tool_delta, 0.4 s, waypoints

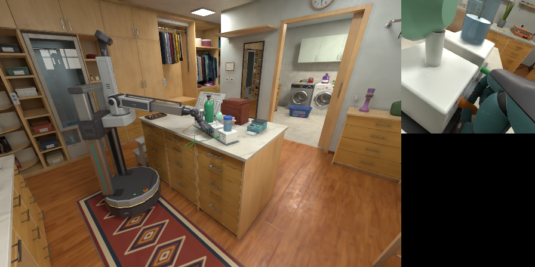R 67 563 1337, 27 94 21, 60 1 -80, 0, tips 18 35 104, 19 58 104, 6 33 79, -8 29 72, -16 30 62. Base. Camera 1475, -1 39 92, 100 3 0

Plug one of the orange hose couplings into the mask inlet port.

R503500501t503525481i506477480m500499494r500498494l500501496 B500500500
